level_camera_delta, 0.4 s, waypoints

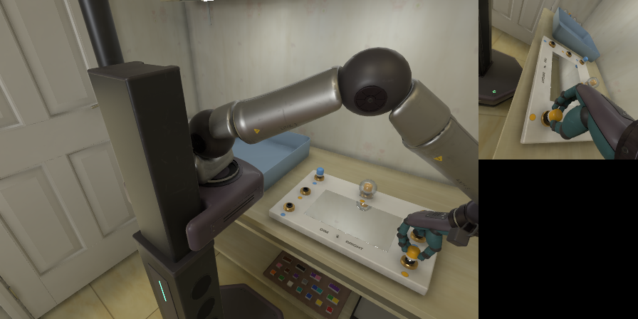R 399 526 435, 0 100 0, -46 0 89, 18, tips 13 29 124, 24 61 125, 6 62 125, -10 43 56, -22 42 51. Base. Camera 606, -3 49 87, 100 5 0

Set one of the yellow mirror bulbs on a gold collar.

R501501501500588499485t503521493i498491496m500489495r500500500l500500500 B500500500
